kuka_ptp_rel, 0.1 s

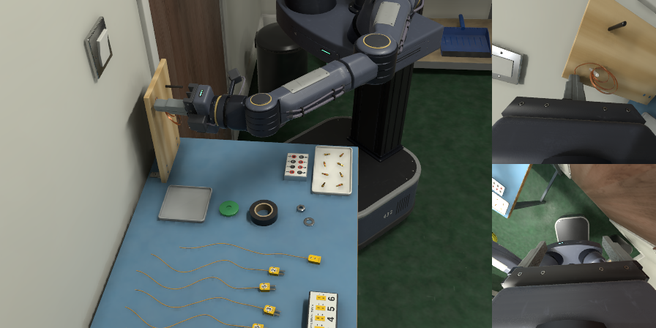R joints -70 22 -41 70 -3 103 29, 374 -49 1225, 0 0 -100, 0 -100 0, 110. L joints 32 79 74 34 -5 53 -160, 788 206 1027, 59 -80 -6, -27 -14 -95, 0. Torso joints 493. Camera 1201 1126 1759, -41 -61 -68, -80 60 -5

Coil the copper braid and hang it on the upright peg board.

L: PTP_REL {A1 0.63, A2 0.79, A3 1.06, A4 0.94, A5 0.99, A6 -1.09, A7 -0.48}
